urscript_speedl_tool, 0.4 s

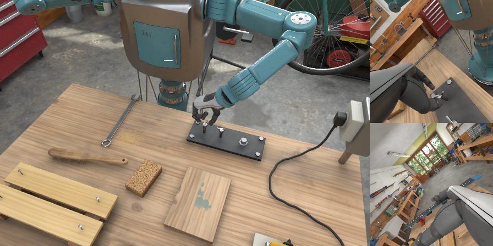R -227 270 729, 77 14 -63, -64 10 -76, 96, tips 15 -12 123, 21 106 124, 4 106 125. L 68 675 631, 0 100 0, 95 -1 -32, 14, tips 16 -27 124, 15 -68 126, 6 -43 74. Camera 1609, 0 74 68, 100 0 0

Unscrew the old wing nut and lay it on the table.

speedl(in_tool([0.000, 0.000, 0.000, 0.00, 0.00, 0.00]), a=5) # right
rq_move(0) # right
set_thumb([0.000, 0.000, 0.000]) # right
set_index([0.000, 0.000, 0.000]) # right
set_middle([0.000, 0.000, 0.000]) # right
speedl(in_tool([0.000, -0.001, 0.036, 0.00, 0.00, -0.03]), a=5) # left
rq_move(218) # left
set_thumb([0.000, 0.000, 0.000]) # left
set_index([0.000, 0.000, 0.000]) # left
set_middle([0.000, 0.000, 0.000]) # left
